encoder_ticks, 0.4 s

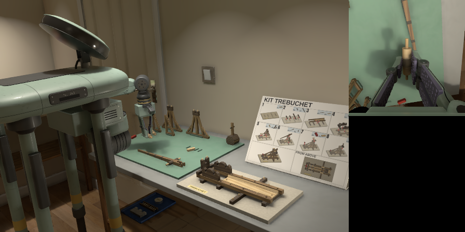R joints -96 105 65 133 62 97 62, 505 131 930, 1 1 -100, -97 25 0, 17. Torso joints 589. Base. Camera -460 -1110 1454, 65 71 -28, 71 -69 -8
954,3245,2784,3567,2757,3153,2753,17,589,0,0,2048

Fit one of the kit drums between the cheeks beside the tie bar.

1122,3300,2731,3619,2669,3108,2740,8,589,0,0,2048
